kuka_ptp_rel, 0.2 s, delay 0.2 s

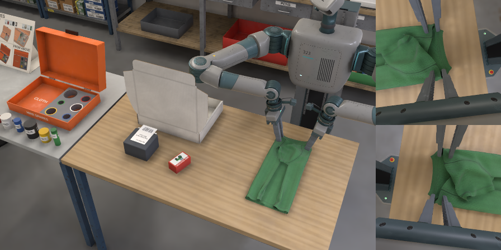R joints 89 36 -96 135 -98 72 10, 420 -63 818, 0 24 -97, 100 0 0, 21. L joints 93 37 -101 135 -98 68 9, 421 74 818, 1 -24 -97, -100 0 -1, 21. Torso joints 592. Base. Camera 1888 244 2183, -66 -36 -66, -45 89 -3

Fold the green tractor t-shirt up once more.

R: PTP_REL {A1 -0.01, A2 0.02, A3 0.04, A4 -0.32, A5 -0.04, A6 -0.01, A7 -0.40}
R: GRIP(9.7)
L: PTP_REL {A1 -0.09, A2 -0.05, A3 -0.07, A4 -0.06, A5 -0.60, A6 0.00, A7 0.02}
L: GRIP(10.3)
